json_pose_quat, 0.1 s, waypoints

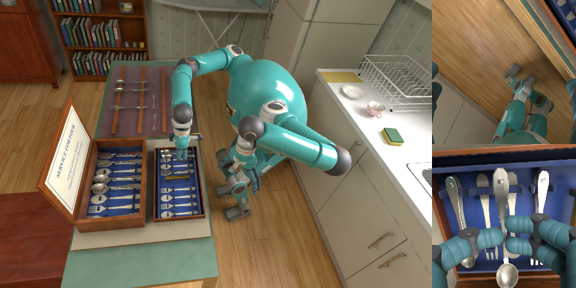R 461 207 68, 1 -2 -100, 19 98 -1, 1, tips 0 -9 129, 12 9 131, -12 8 131. L 319 441 185, -1 0 -100, 57 -82 -1, 126, tips 0 75 145, 12 -74 147, -12 -74 147. Base. Camera 629 894 914, -29 -62 -73, -94 32 10
{"right": {"position": [0.461, 0.207, 0.068], "rotation": [0.008, 0.094, 0.995, -0.007], "gripper": 0.001, "thumb": [0.000, -0.009, 0.129], "index": [0.012, 0.009, 0.131], "middle": [-0.012, 0.008, 0.131]}, "left": {"position": [0.319, 0.441, 0.185], "rotation": [0.002, -0.954, -0.299, 0.005], "gripper": 0.126, "thumb": [0.000, 0.075, 0.145], "index": [0.012, -0.074, 0.147], "middle": [-0.012, -0.074, 0.147]}, "base": [0.000, 0.000, 0.000]}

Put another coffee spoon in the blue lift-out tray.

{"right": {"position": [0.463, 0.216, 0.070], "rotation": [0.011, 0.093, 0.996, -0.003], "gripper": 0.000, "thumb": [0.000, -0.005, 0.126], "index": [0.012, 0.005, 0.129], "middle": [-0.012, 0.004, 0.128]}, "left": {"position": [0.319, 0.440, 0.185], "rotation": [0.001, -0.954, -0.300, 0.005]}}
